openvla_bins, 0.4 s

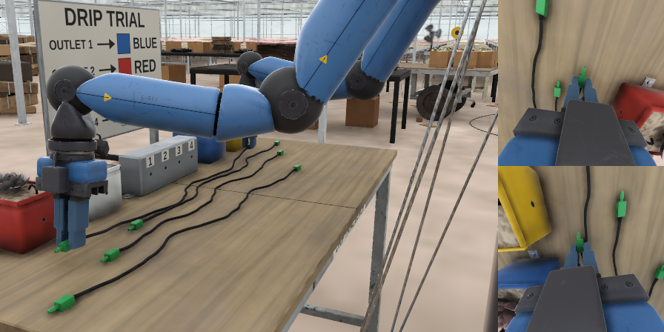R 1 -67 1449, -1 92 39, 94 14 -30, 12. L -272 111 768, -6 99 13, -93 -10 35, 12. Base. Camera 1144, 1 -97 -25

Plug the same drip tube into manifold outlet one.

136 107 112 130 65 110 1 148 90 170 128 196 147 0 128 128 128
